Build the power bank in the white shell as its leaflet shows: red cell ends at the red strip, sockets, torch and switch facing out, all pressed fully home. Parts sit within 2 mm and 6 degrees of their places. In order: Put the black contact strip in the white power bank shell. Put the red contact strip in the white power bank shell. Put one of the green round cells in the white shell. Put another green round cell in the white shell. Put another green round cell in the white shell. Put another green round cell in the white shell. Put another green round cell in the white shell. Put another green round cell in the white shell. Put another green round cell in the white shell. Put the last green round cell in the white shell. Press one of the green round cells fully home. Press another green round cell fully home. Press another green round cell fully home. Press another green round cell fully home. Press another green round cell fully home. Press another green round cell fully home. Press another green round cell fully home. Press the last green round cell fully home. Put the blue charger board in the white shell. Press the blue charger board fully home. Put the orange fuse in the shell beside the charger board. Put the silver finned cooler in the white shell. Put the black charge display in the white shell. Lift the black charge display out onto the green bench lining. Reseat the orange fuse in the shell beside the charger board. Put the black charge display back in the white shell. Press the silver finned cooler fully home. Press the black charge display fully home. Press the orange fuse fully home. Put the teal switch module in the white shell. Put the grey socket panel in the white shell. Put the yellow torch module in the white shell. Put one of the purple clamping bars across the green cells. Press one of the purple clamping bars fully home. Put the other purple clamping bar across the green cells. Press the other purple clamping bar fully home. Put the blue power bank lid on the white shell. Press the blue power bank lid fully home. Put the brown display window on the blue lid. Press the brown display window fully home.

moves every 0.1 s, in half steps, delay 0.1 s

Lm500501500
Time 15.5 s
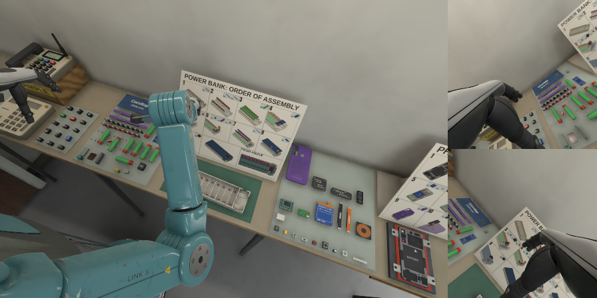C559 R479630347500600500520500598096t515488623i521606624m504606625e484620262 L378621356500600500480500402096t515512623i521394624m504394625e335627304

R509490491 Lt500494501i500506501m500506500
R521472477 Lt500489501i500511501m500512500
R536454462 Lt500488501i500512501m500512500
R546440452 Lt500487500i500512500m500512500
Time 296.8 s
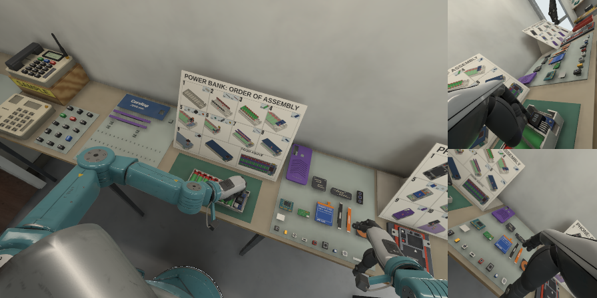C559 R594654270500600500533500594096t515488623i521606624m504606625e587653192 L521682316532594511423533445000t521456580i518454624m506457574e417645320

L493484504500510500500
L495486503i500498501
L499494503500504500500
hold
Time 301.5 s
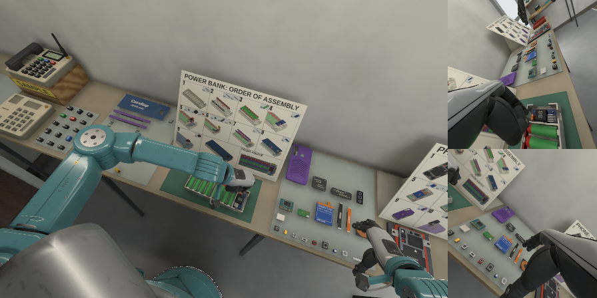C559 R593654270500600500533500594096t515488623i521606624m504606625e587653192 L520677316500600500404500473006t519463608i515428629m506457574e425624324

Lt496548516i500466495
hold
Lt499512497
hold
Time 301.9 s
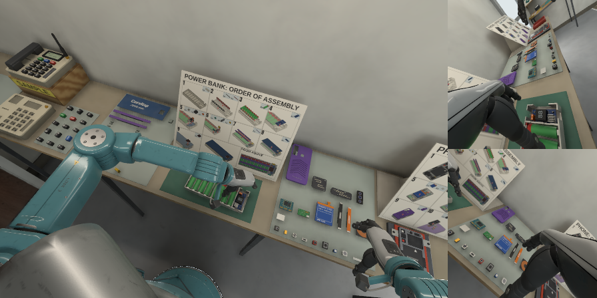C559 R593654270500600500533500594096t515488623i521606624m504606625e587653192 L520677316500600500404500473069t515510624i515395624m506457574e425625323

L495498503t500496501i500503501
L473494508500504500500t500489501i500509501
L446490514500506500500t500484501i500512501e446488509
L418486520500510500500i500512500e416484509
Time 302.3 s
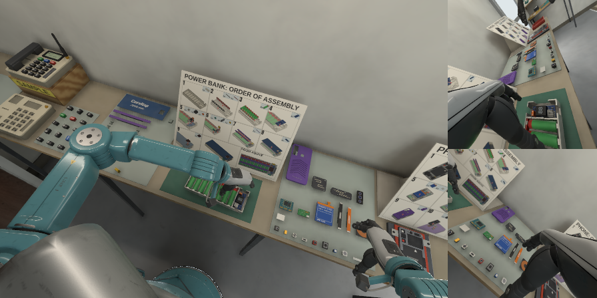C559 R594654270500600500533500594096t515488623i521606624m504606625e587653192 L514675318500600500403500475055t515501625i515404625m506457574e419623325

L399484524500512500500t500489500i500512500e398486506
L392482527500514500500t500488500i500513500
L390482528499514503500t500486500i500513500
L387484528499514503500t500489500i500512500
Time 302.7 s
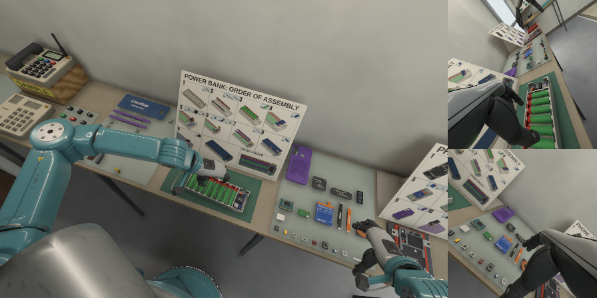C559 R593654270500600500533500594096t515488623i521606624m504606625e587653192 L492672323500600500401500485033t515486625i515420625m506457574e395621324

L389486527498514501500t500491500i500512500
L389488527498514501500t500499500i500501500
L389490527498514501500t500498499i500504499m500500499e406492458
L387492528498514501500t500500499i500502500m500499500
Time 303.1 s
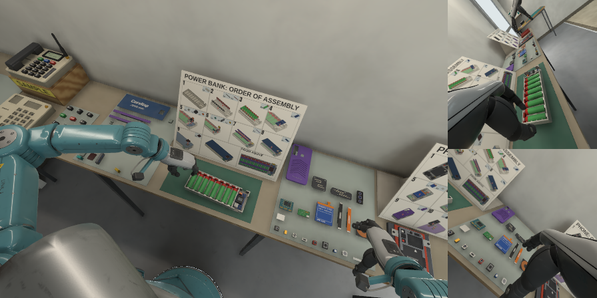C559 R593654270500600500533500594096t515488623i521606624m504606625e587653192 L468669329500600500400500495023t515479624i515427625m506457574e373620316

L388492529501514502500t500496500i500504500m500500501
L388496529501514502500m500500501
L387500528498514501500i500502500
L387502528498514501500t500498500i500503500m500500499
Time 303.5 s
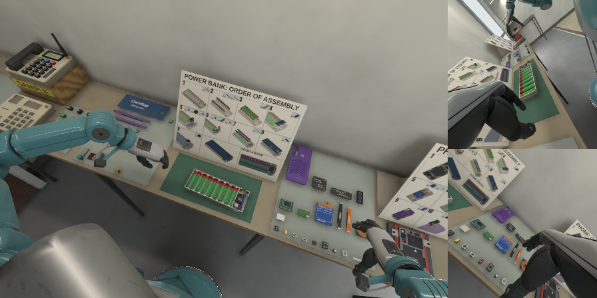C559 R593654270500600500533500594096t515488623i521606624m504606625e587653192 L444668335501600500400501505017t515476624i515431625m506457575e357621305

L388504529498514501500i500501500
L388506529499514503500t500497499i500502499
L389508527499514503500t500499500i499500500
L389510527501514502500m500500501
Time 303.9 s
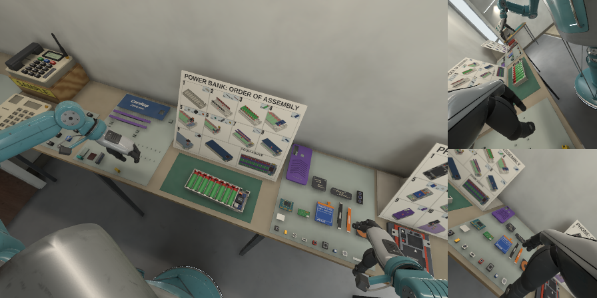C559 R593654270500600500533500594096t515488623i521606624m504606625e587653192 L417669341500600500401500517015t515474624i515432625m506457574e349621295

L388512529500514500500i500499501
L390516528498514501500e490494485
L392516527499514503500
L392516527501514502500
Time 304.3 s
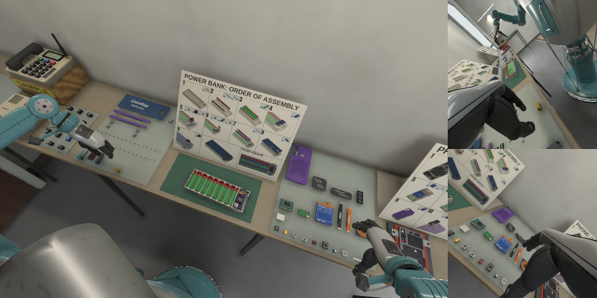C559 R593654269500600500533500594096t515488623i521606624m504606625e587653192 L394672347501600500404501527015t515474624i516431626m506457574e346620292

L395518525501514502500
L416514521499512503500
L440510515499508503500
L468506508
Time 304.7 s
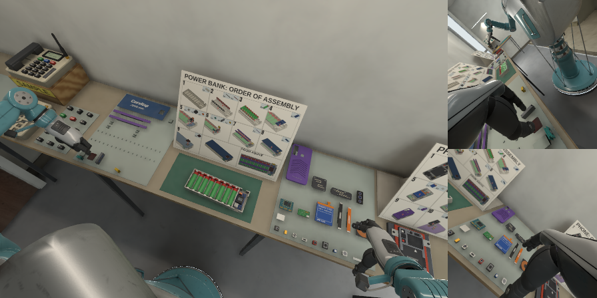C559 R593654270500600500533500594096t515488623i521606624m504606625e587653192 L378675350501600500406501533015t515474624i516432626m506457574e347621293

L489502504
hold
hold
hold
hold
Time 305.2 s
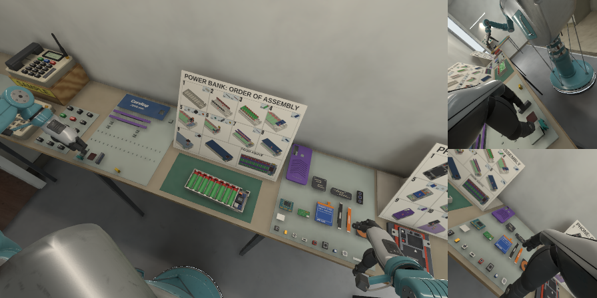C559 R593654270500600500533500594096t515488623i521606624m504606625e587653192 L377675351500600500406500534015t515474624i516432626m506457574e348621294

hold
L487512498
L477526495501498502500
L478534494
L488536495500498500500
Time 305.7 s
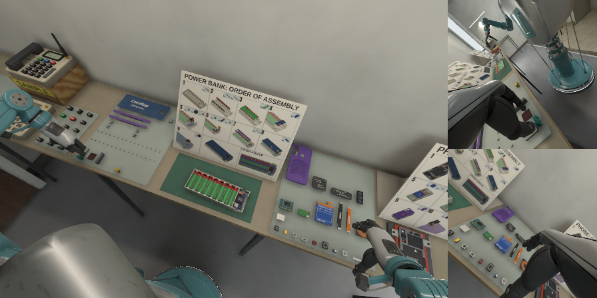C559 R593654269500600500533500594096t515488623i521606624m504606625e587653192 L373680350499600500406499533015t515474624i516432626m506457574e347622293

L496532497
L500524500
L500512500
hold
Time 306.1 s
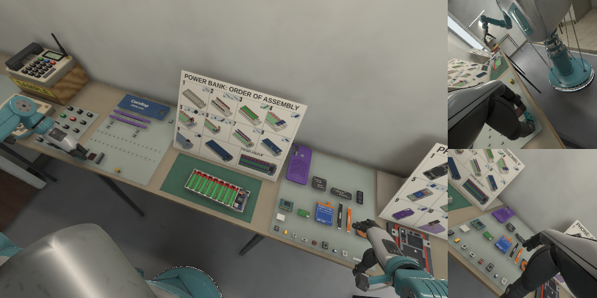C559 R593654270500600500533500594096t515488623i521606624m504606625e587653192 L373685350500600500405500532015t515474624i516432626m506457574e347623293

hold
Lt500498500i500504500
Lt500495500i500506500
Li500506500
Lt500496500i500507500
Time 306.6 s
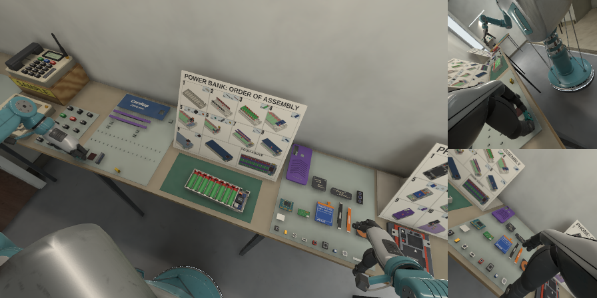C559 R593654270500600500533500594096t515488623i521606624m504606625e587653192 L373685350500600500405500532009t515471624i516436626m506457574e347623293

Lt500496500i500507500
Lt500499500i500504499
Lt500494498i501506497m500500498
Lt501490497i502509496m500500497
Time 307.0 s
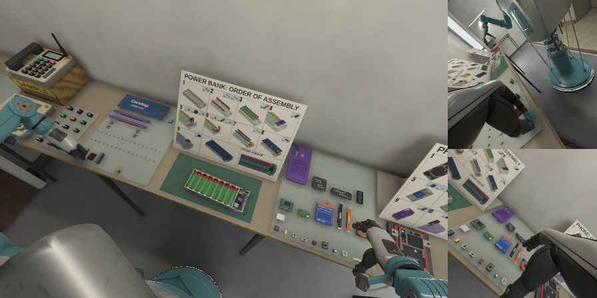C559 R593654269500600500533500594096t515488623i521606624m504606625e587653192 L373685350500600500405500532008t515471625i515440626m506456574e347623293

hold
Lt500490498m500500497
Lm500500497
Lm500500497
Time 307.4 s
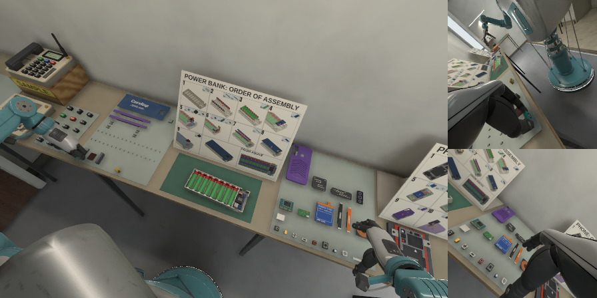C559 R593654270500600500533500594096t515488623i521606624m504606625e587653192 L373685350500600500405500532007t515470625i516440625m506456570e347623293

hold
L500498500t502490497m500500497
L500480500
L504462500
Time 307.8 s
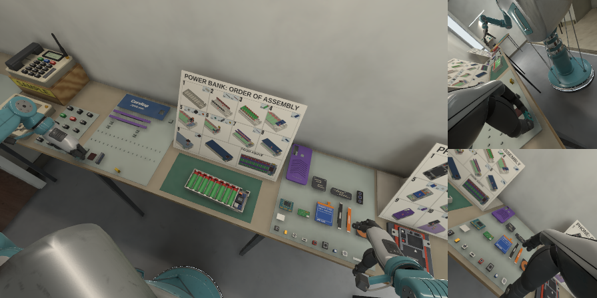C559 R593654270500600500533500594096t515488623i521606624m504606625e587653192 L373683350500600500405500532007t515469624i516439625m506456567e347623293

L516460496m500500497
L531466490
L554476482501500502500
L575484475502500504500t501491498m500499498
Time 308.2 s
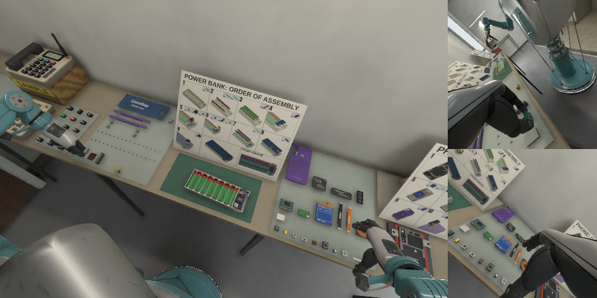C559 R593654270500600500533500594096t515488623i521606624m504606625e587653192 L379676348499600500405499532007t516469624i516439625m507456564e345621290

L595484469504502503500
L604484466503502501500
L608484464501502502500e507494512
L608486464502502504500e514496522
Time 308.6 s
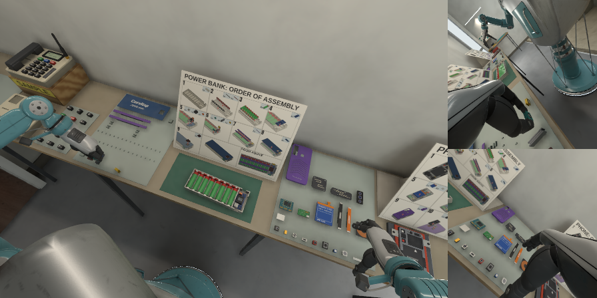C559 R593654269500600500533500594096t515488623i521606624m504606625e587653192 L401673341496600502406495534007t516469624i516439625m507455563e345620291

L608486464e521498530
L608488464501502502500e526502536
L609490465501502502500e532500542
L611492464504500503500e543500549
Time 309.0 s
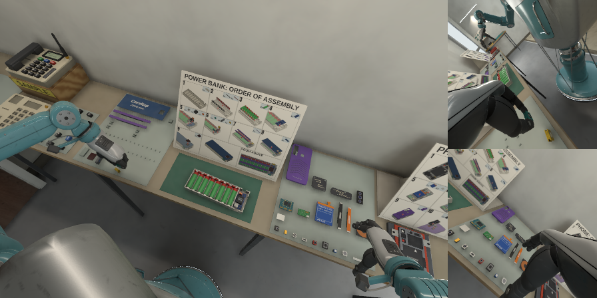C559 R593654269500600500533500594096t515488623i521606624m504606625e587653192 L424670333493600504407492535007t516469624i516439625m507455563e351620298

L610494463504500503500e548500551
L608496464501502502500e560500556
L608498464501502502500e570498557
L608500464504502503500e578498555
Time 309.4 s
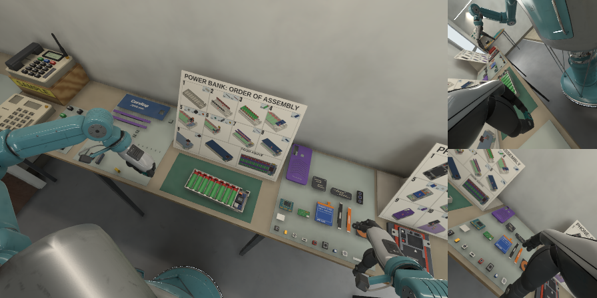C559 R593654270500600500533500594096t515488623i521606624m504606625e587653192 L447669325490599506407489535007t516469624i516439625m507455563e364620310

L608502464504502503500e586498553
L608506464e595498548
L609508465501502502500e601498543
L608508464504502503500e606498535
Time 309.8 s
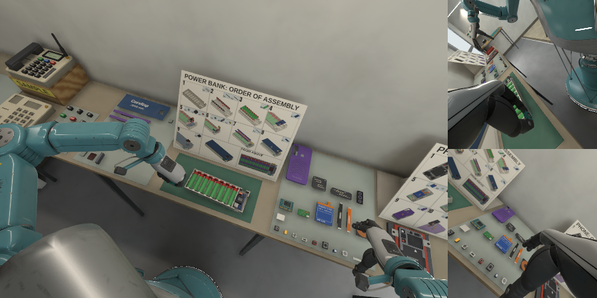C559 R593654270500600500533500594096t515488623i521606624m504606625e587653192 L473670317487599508408485537007t516469624i516439625m507455563e384619321

L608510464504502503500e613498527
L608512464504502503500e613500518
L608514464e614502508
L606516465503500501500e617502497
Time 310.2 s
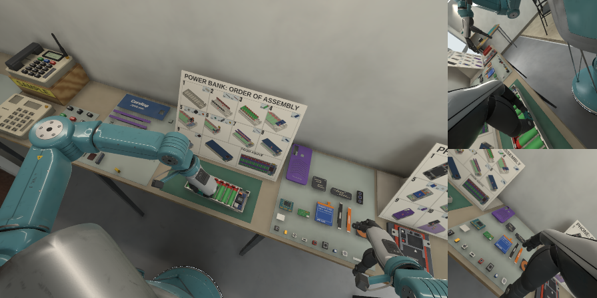C559 R593654270500600500533500594096t515488623i521606624m504606625e588653193 L494673310485598510409482537007t516469624i516439625m507455563e409619325

L604516466504500503500e614504488
L600516466502502504500e608506480
L583516473e586506478
L558512482503502501500
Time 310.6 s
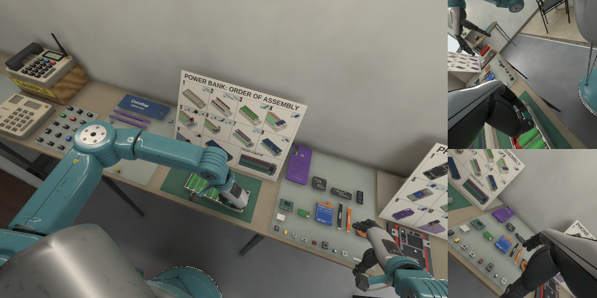C559 R594654269500600500533500594096t515488623i521606624m504606625e587653192 L515676303482598511410480538007t516469624i516439625m507455563e432620322

L530506493
L511502499
hold
hold
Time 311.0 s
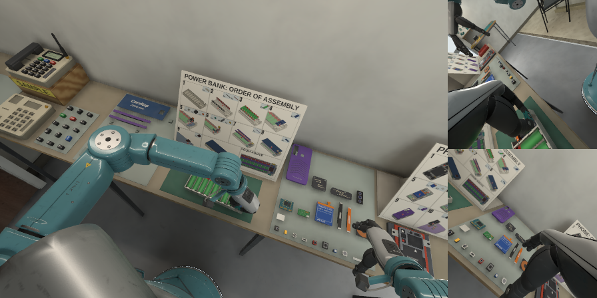C559 R593654269500600500533500594096t515488623i521606624m504606625e587653192 L519677302483598512410479538007t516469624i516439625m507455563e436620320

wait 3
L499504498497500499500
L496510497496500500500
L497512499
L500510500
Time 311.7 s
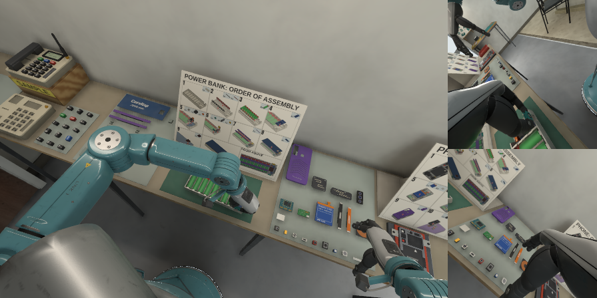C559 R593654270500600500533500594096t515488623i521606624m504606625e587653192 L518679302483598510410480538007t516469624i516439625m507455563e436622320

L502506499
L502504499499500498500
L498502501494500489500
L494502501491500480500
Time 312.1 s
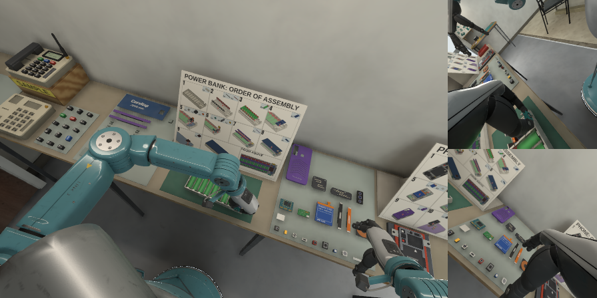C559 R594654269500600500533500594096t515488623i521606624m504606625e587653192 L519680302486599509409483539007t516469624i516439625m507455563e434623321

L490504503489500476500
L491504505489500476500t502490497i501508498
L495504503493500483500
hold
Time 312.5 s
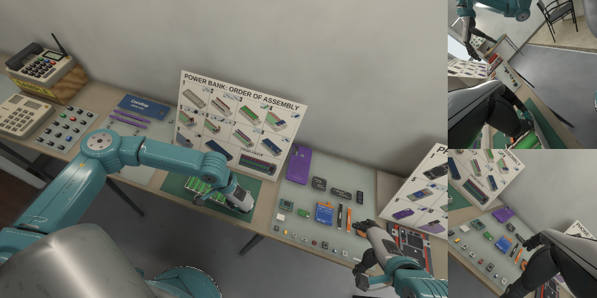C559 R593654270500600500533500594096t515488623i521606624m504606625e587653192 L517680302501600502408500539007t516468624i516438626m507455563e425629323

hold
hold
hold
hold
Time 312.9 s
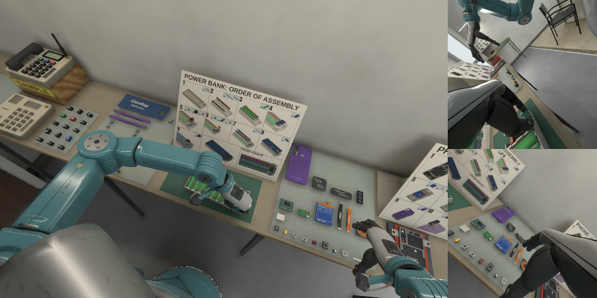C559 R593654270500600500533500594096t515488623i521606624m504606625e587653192 L518680302502600502408501539007t516468624i516438626m507455563e425629323

hold
Lt500496499i500505499
Lt500499500i500500501
Lt500501500i500499500
Lt500502500i500498500
Lt500502500i500498499
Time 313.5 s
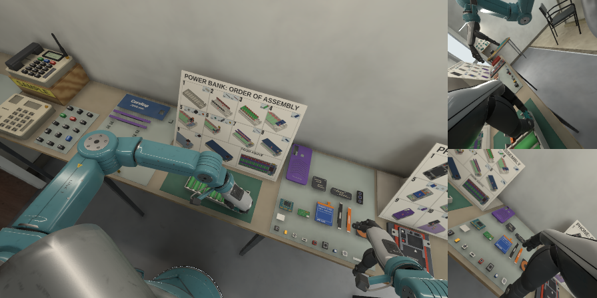C559 R593654270500600500533500594096t515488623i521606624m504606625e587653192 L517680302502600502408501539009t516470624i516437626m507455563e425629323

Lt500503500i500497500
Li500496500
Lt500501500i500497500
hold
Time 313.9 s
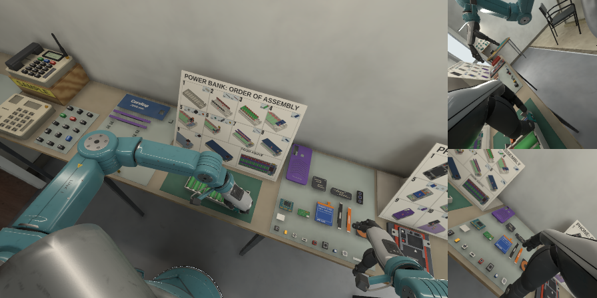C559 R593654270500600500533500594096t515488623i521606624m504606625e587653192 L517680302502600502408501539013t516472624i516433626m507455563e425629323

hold
Li500499500
hold
Lm500500501
Lm500501505
Lt499501500i499501500m500500506
L498488501m500500506
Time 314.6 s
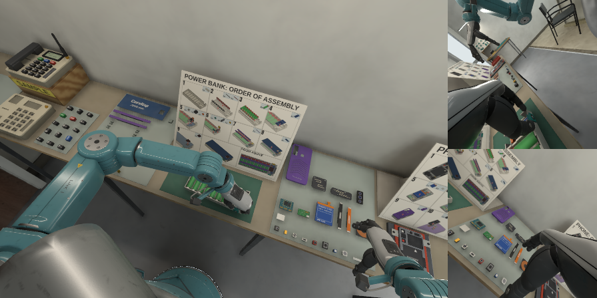C559 R593654270500600500533500594096t515488623i521606624m504606625e587653192 L517680302502600502408501539013t516472624i516432626m507456566e425629323

L496470502500498500500m500500506
L483464507500492500500t500506500i500495499m500501504
L460472515500484500500t500511500i500490499m500501504
L433480528500476500500t500513500i500487500e427478513
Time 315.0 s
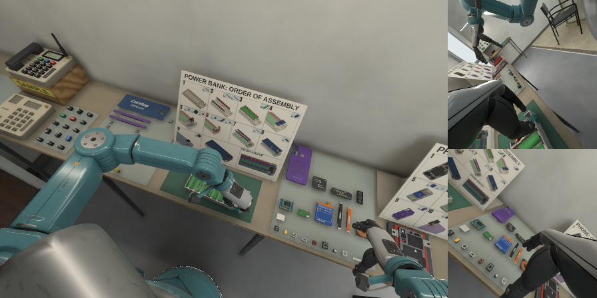C559 R594654269500600500533500594096t515488623i521606624m504606625e587653192 L515675303502600502407501536017t515476624i515430625m507456572e420626324

L411482537498466501500e405476509
L400482541498460501500e389480502
L395482542498458501500e383484491
L393484543498458501500e385486481
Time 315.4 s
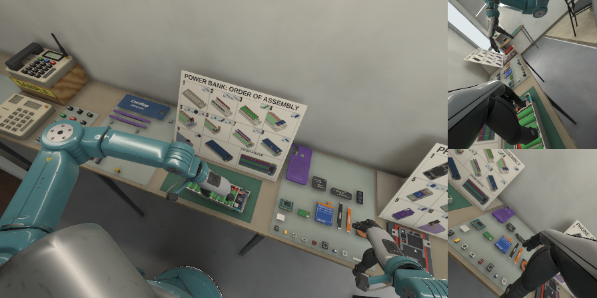C559 R593654270500600500533500594096t515488623i521606624m504606625e587653192 L496671311501600502401501510034t515486624i515419626m507457574e397622324

L392486544498458501500e388488470
L392490544499458503500e393490463
L393492543499458503500e398492456
L393494543498458501500e402494446
